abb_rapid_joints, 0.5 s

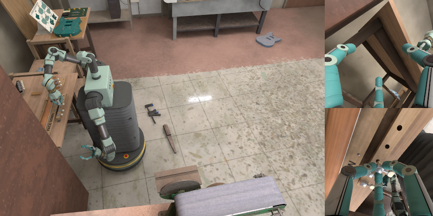R joints 117 8 -104 108 -93 87 68, 381 37 923, 0 0 -100, -100 -1 0, 15, tips 0 -14 146, 15 8 146, -13 7 146. L joints -15 34 -59 62 -72 -139 26, 225 321 629, 82 -1 57, -57 -6 82, 104, tips 0 60 146, 52 -30 147, -52 -30 147. Torso joints 244. Base. Camera -398 1419 2339, -4 -66 -75, -100 9 -3
T_ROB_R: MoveAbsJ [116.9,7.5,-103.6,108.4,-92.6,87.3,68.3], vmax, fine, tool0;
T_ROB_R: g_MoveTo 15.0;
T_ROB_R: Set_thumb [0.0,-14.2,145.9];
T_ROB_R: Set_index [15.4,8.0,146.3];
T_ROB_R: Set_middle [-13.2,6.8,145.8];
T_ROB_L: MoveAbsJ [-14.6,34.3,-59.3,62.4,-72.4,-138.8,26.3], vmax, fine, tool0;
T_ROB_L: g_MoveTo 103.8;
T_ROB_L: Set_thumb [0.0,60.0,146.5];
T_ROB_L: Set_index [51.9,-30.0,146.6];
T_ROB_L: Set_middle [-51.7,-29.9,146.6];
Set_torso [244.2];
Set_base [0.0,0.0,0.0];

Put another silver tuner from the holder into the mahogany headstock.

T_ROB_R: MoveAbsJ [121.1,22.2,-106.6,112.0,-91.6,91.4,45.4], vmax, fine, tool0;
T_ROB_R: g_MoveTo 0.1;
T_ROB_R: Set_thumb [0.0,-2.8,140.4];
T_ROB_R: Set_index [-1.7,-1.0,136.8];
T_ROB_R: Set_middle [2.6,-0.7,136.7];
T_ROB_L: MoveAbsJ [-14.5,34.3,-59.4,62.4,-72.4,-138.7,26.3], vmax, fine, tool0;
T_ROB_L: g_MoveTo 104.5;
T_ROB_L: Set_thumb [0.0,59.8,146.5];
T_ROB_L: Set_index [52.2,-30.1,146.6];
T_ROB_L: Set_middle [-52.0,-30.0,146.6];
Set_base [0.1,0.1,0.0];
